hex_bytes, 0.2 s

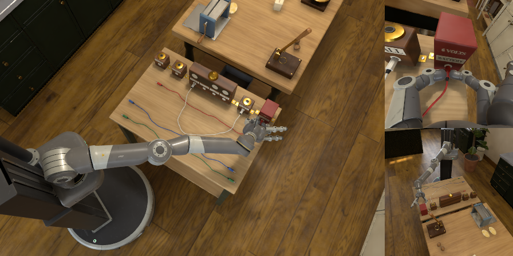R 377 1426 588, 49 57 66, 85 -16 -50, 5, tips 0 -17 158, 30 126 156, 0 11 161, -30 125 157. Camera 1466, 0 93 36, 100 0 0

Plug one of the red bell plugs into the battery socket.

8077EB80C800800800FFF800800800800800800800800800800800800
